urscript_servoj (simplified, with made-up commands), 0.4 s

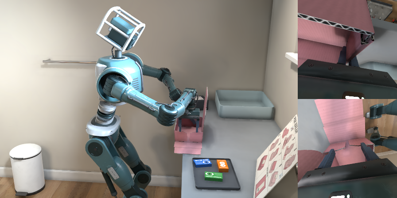R joints 69 26 -79 102 72 -94 -16, 424 -66 879, 0 1 -100, -100 1 0, 81. L joints 64 47 -92 120 28 -73 82, 463 159 838, 58 -2 -81, 4 100 1, 9. Torso joints 390. Base. Camera 389 -1756 1599, -10 95 -31, 99 11 0
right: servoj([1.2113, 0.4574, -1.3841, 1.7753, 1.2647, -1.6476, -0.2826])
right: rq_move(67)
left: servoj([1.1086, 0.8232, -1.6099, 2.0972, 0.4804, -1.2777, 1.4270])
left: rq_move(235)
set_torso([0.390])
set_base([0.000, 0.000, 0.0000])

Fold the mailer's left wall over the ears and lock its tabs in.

right: servoj([1.1954, 0.4572, -1.3995, 1.7698, 1.2493, -1.6327, -0.2831])
right: rq_move(65)
left: servoj([1.0801, 0.8079, -1.6214, 2.0460, 0.4524, -1.2410, 1.4169])
left: rq_move(237)
set_torso([0.389])
set_base([0.000, 0.000, 0.0002])
